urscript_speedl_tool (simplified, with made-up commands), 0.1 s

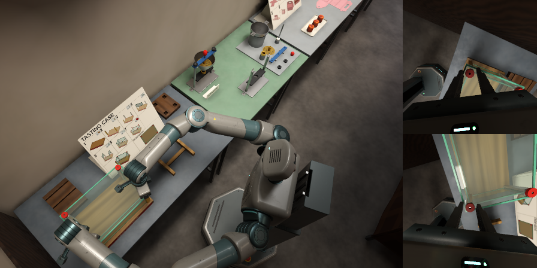R -186 1252 382, 0 100 0, -45 0 89, 40. L -383 1249 156, -1 100 -2, -98 0 18, 40. Base. Camera 1437, 5 87 48, 100 -6 0

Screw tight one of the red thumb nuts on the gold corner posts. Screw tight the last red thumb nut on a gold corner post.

right: speedl(in_tool([0.000, 0.000, 0.000, 0.00, 0.00, 0.00]), a=5)
right: rq_move(176)
left: speedl(in_tool([-0.006, -0.002, 0.005, 0.03, 0.01, -1.68]), a=5)
left: rq_move(176)
set_base([0.000, 0.000, 0.00])
